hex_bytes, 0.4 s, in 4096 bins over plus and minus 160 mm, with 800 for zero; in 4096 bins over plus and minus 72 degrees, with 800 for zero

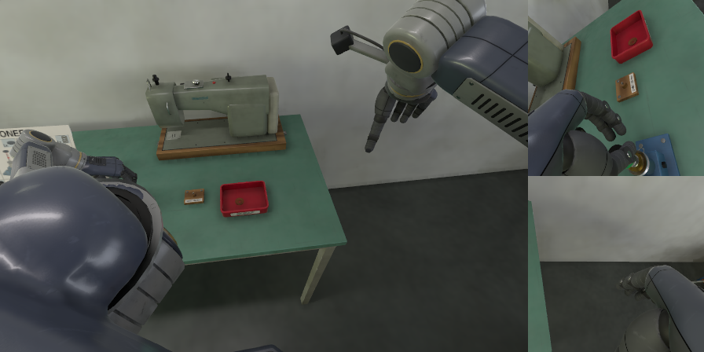R 225 306 383, 0 100 0, 58 0 82, 96, tips 15 -12 123, 21 106 124, 4 106 125, -13 107 122, -28 104 102. L -442 614 473, 0 100 0, -91 0 -40, 14, tips 27 -40 121, 24 -69 125, 6 -70 125, -10 -40 65, -22 -39 56. Camera 750, 0 76 65, 100 0 0

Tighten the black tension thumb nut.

8397F78008007FF7FB0008008008008008008008008008008008008008008008007EA82B8128008007FF85E7AE83D7F98008008008008008008008008007FA801819
